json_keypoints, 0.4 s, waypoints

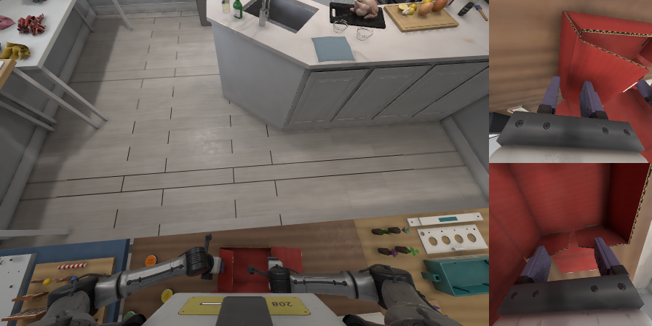R 39 -122 86, 0 1 -100, 100 -2 0, 74. L 54 118 107, -28 -29 -92, -1 -95 31, 35. Base. Head 0 69. Camera 216 0 924, 36 0 -93, 0 -100 0
{"right": {"points": [39.5, -122.4, 206.4, -7.6, -120.8, 86.5, 86.1, -122.8, 86.3]}, "left": {"points": [87.4, 152.7, 216.7, 53.7, 91.3, 115.4, 54.2, 144.1, 98.4]}, "base": [0.0, 0.0, 0.000], "head": [0.002, 1.199]}

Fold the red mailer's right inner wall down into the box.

{"right": {"points": [40.1, -123.0, 201.5, -7.0, -121.7, 81.5, 87.0, -123.8, 81.4]}, "left": {"points": [87.5, 141.7, 207.7, 53.6, 73.2, 106.9, 54.3, 150.1, 85.9]}, "base": [0.0, 0.2, 0.000]}
